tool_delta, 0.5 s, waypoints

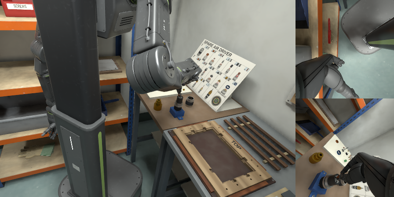R 186 436 745, 22 96 15, -20 -11 97, 0, tips 12 34 104, 14 44 106, 5 38 54, -8 35 48, -18 34 44. L -481 790 743, -36 58 -73, -12 -81 -58, 81, tips 13 10 103, 18 -89 104, 3 -90 105, -11 -90 102, -24 -88 86. Base. Camera 1375, 5 55 83, 100 -9 0

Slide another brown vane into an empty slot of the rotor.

R502500505499501501500t501506498i501492497m500500500r500499501l500500500 L500500500t500500500i500500500m500500500l500500500 B500500500
